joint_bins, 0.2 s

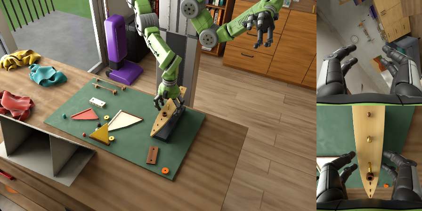R joints -46 34 18 41 143 114 97, 469 203 117, 0 1 -100, -1 100 1, 64, tips 18 -39 146, 18 41 146, -18 40 146, -18 -39 146. L joints 88 -22 50 110 122 -112 -35, 341 481 494, 100 1 -9, -8 50 -86, 60, tips 18 38 147, 18 -38 147, -18 -38 146, -18 38 146. Torso joints 814. Base. Camera 1243 534 935, -65 -32 -69, -45 89 1

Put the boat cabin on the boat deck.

128 128 128 128 128 128 128 132 128 128 128 128 127 128 128 128 128 128 128 128 128 128 128 128 128 128 128 121 128 128 128 128 128 128 128 128 128 128 128 128 128 128 128 128
